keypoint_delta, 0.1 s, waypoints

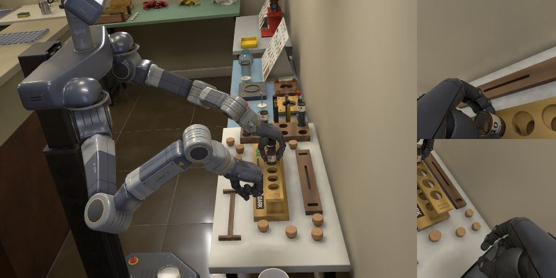R 20 712 917, 0 100 0, 94 0 34, 0, tips 17 47 121, 21 73 125, 5 33 83, -10 40 66, -21 39 59. L 124 815 1257, -1 100 2, -96 -1 -26, 24, tips 15 -25 124, 24 -64 125, 6 -64 125, -10 -43 56, -22 -41 51. Base. Camera 929, -6 50 87, 99 11 0

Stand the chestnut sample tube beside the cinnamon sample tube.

R501499500495500499503500502t498500499i501501501m500500500r500500500l500500500 L501499500491499498505500502t500504500i500496500m500496500r500500500l501501501 B500500500
